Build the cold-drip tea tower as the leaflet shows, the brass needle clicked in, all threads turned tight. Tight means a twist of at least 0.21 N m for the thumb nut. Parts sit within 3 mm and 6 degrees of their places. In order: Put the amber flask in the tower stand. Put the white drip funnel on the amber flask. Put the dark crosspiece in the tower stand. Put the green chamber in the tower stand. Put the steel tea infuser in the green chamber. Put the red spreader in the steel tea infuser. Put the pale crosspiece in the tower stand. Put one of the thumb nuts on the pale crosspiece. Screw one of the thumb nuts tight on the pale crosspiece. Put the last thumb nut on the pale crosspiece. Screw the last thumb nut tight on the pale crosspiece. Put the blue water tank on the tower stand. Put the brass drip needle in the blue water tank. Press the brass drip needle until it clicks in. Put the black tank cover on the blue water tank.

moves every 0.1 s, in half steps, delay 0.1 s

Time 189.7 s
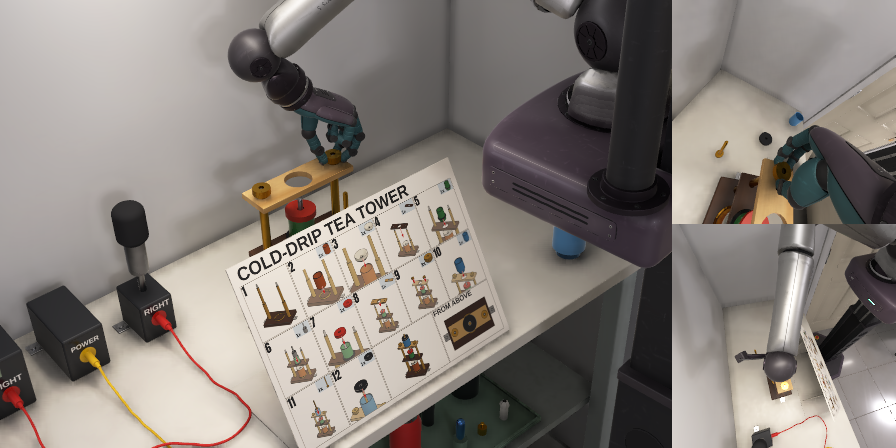C536 R489727608500600500595500530015t508531623i525559625m507564625r490543556l478542551e534625612

R505498495500536502500t517534484m498481491
R505498495500524500500t519532485i495484493
Rt520530487i495485494m497482492
R505498495498510500500m499481492
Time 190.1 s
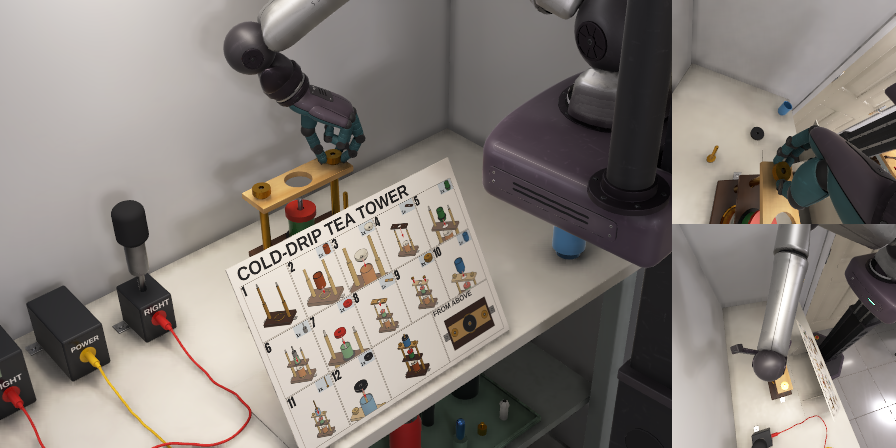C536 R489727608500600501599500515015t508532623i526559625m505565625r490543556l478542551e534626613

Rt521529488m500482492
hold
hold
R502498498500500500500t520528488
hold
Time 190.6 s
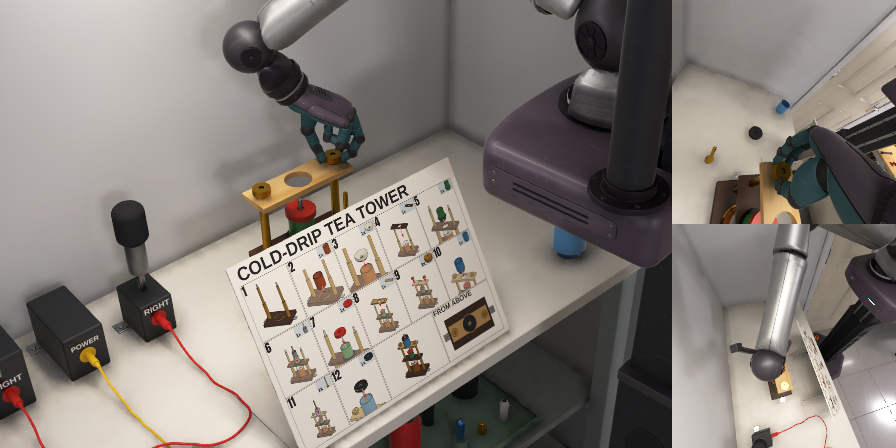C536 R489727608500600500599500514016t510531624i526559625m506565626r490543556l478542551e534627613

hold
hold
R502498498500500500500
hold
